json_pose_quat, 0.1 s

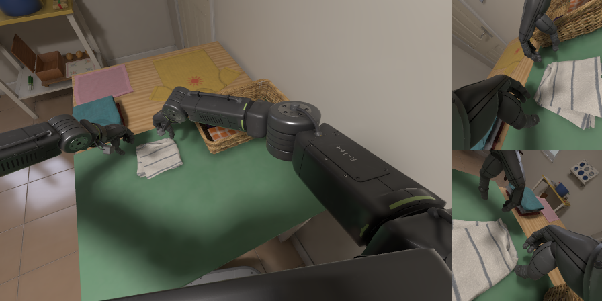R 601 131 872, 1 0 -100, 71 71 0, 34, tips 13 16 104, 18 63 105, 3 62 105, -11 63 102, -23 65 92. L 561 260 872, 1 0 -100, -92 40 -1, 34, tips 12 -16 104, 18 -63 105, 3 -62 105, -11 -63 103, -23 -64 92. Base. Head -8 55. Camera 126 -8 1413, 57 -8 -82, -14 -99 0
{"right": {"position": [0.601, 0.131, 0.872], "rotation": [0.002, 0.383, 0.924, 0.002], "gripper": 0.034, "thumb": [0.013, 0.016, 0.104], "index": [0.018, 0.063, 0.105], "middle": [0.003, 0.062, 0.105], "ring": [-0.011, 0.063, 0.102], "little": [-0.023, 0.065, 0.092]}, "left": {"position": [0.561, 0.260, 0.872], "rotation": [0.003, -0.546, 0.838, -0.003], "gripper": 0.034, "thumb": [0.012, -0.016, 0.104], "index": [0.018, -0.063, 0.105], "middle": [0.003, -0.062, 0.105], "ring": [-0.011, -0.063, 0.103], "little": [-0.023, -0.064, 0.092]}, "base": [0.000, 0.000, 0.000], "head": [-0.139, 0.958]}

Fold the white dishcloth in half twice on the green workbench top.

{"right": {"position": [0.601, 0.126, 0.877], "rotation": [0.001, 0.380, 0.925, 0.001], "thumb": [0.012, 0.016, 0.104], "index": [0.018, 0.062, 0.105], "middle": [0.003, 0.062, 0.106], "ring": [-0.011, 0.064, 0.102]}, "left": {"position": [0.559, 0.264, 0.877], "rotation": [0.002, -0.544, 0.839, -0.002], "little": [-0.023, -0.065, 0.092]}}
